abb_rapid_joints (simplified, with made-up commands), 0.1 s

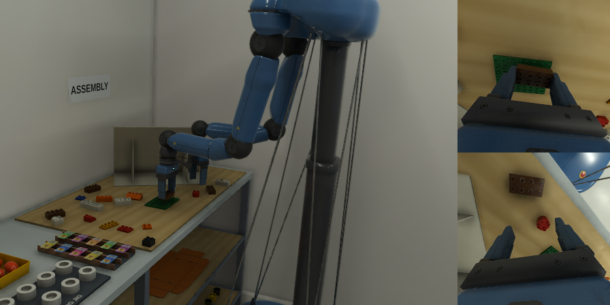R joints -25 2 92 0 -94 -28, 417 -60 79, 0 0 -100, -79 61 0, 78. L joints -12 7 84 0 -91 8, 470 131 64, 0 1 -100, 7 100 1, 62. Torso joints 831. Base. Camera -311 1696 690, 31 -92 -25, -94 -33 6
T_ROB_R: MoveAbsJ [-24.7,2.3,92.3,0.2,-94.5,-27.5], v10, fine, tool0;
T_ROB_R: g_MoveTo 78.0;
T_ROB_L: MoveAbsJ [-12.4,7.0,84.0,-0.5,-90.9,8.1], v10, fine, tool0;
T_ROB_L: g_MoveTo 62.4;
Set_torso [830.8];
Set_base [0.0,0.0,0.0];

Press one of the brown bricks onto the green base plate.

T_ROB_R: MoveAbsJ [-21.3,-3.6,98.7,0.0,-95.1,-19.7], v300, fine, tool0;
T_ROB_L: MoveAbsJ [-15.2,7.7,81.2,-0.2,-88.9,14.1], v200, fine, tool0;
T_ROB_L: g_MoveTo 52.7;
Set_base [0.1,0.1,0.0];
